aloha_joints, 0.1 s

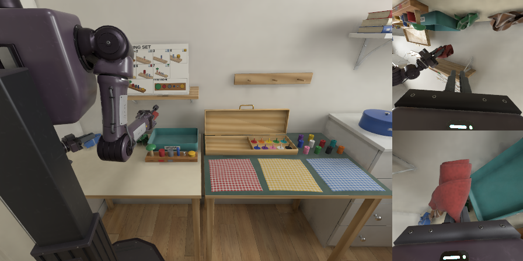R joints -20 -9 12 107 -16 -32 37, 504 -227 987, 81 9 -58, -32 -77 -56, 9. L joints -26 -5 13 90 -64 14 157, 383 55 1005, 68 -73 0, 73 68 0, 9. Torso joints 944. Base. Camera -543 -361 1482, 87 -15 -48, -18 -98 -2
[-0.453, -0.081, 0.222, 1.571, -1.114, 0.240, 2.748, 0.08, -0.357, -0.151, 0.201, 1.862, -0.284, -0.557, 0.646, 0.08, 0.944, 0.000, 0.000, 0.000]

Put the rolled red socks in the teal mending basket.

[-0.452, -0.081, 0.222, 1.570, -1.114, 0.241, 2.748, 0.09, -0.333, -0.162, 0.212, 1.846, -0.240, -0.587, 0.761, 0.04, 0.944, 0.000, 0.000, 0.000]
